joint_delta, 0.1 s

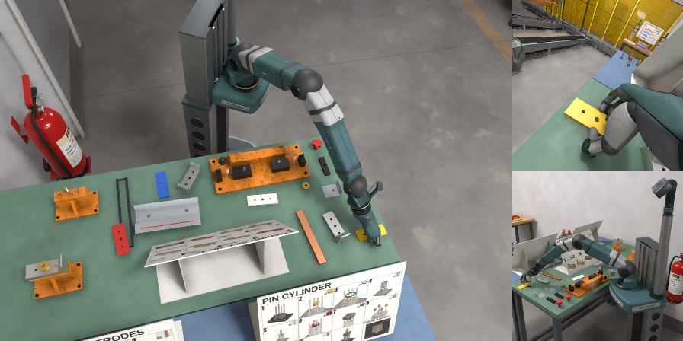R joints 37 59 70 11 26, 669 -422 -3, 24 15 -96, 54 -84 0, 21, tips 17 21 107, 17 71 108, 6 44 67. Torso joints 612. Base. Camera 332 -1043 1259, -9 50 -86, 96 28 7

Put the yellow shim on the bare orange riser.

R500496502502500485t501517495i502484493m500500498 B500500500
